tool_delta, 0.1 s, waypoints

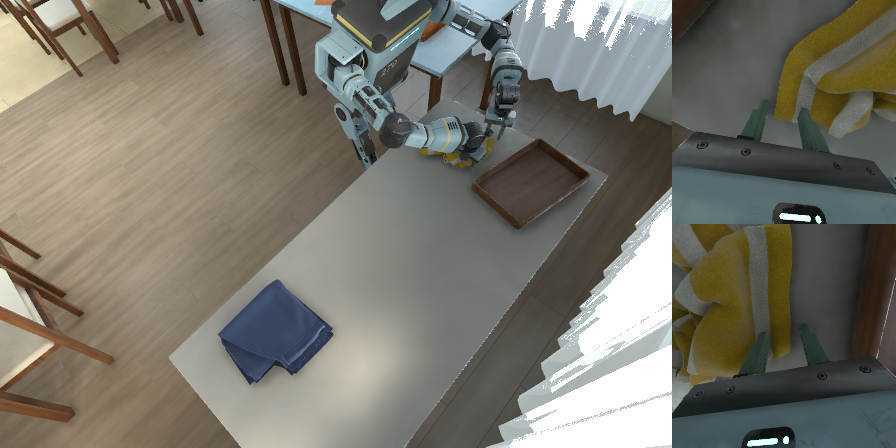R 402 1374 1132, 10 98 19, 68 7 -73, 43. L 525 1375 1262, -11 99 -12, -96 -8 28, 42. Base. Camera 1404, -9 84 53, 99 11 0

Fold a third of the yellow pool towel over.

R499500514499500500500 L499499513500500500500 B500500500
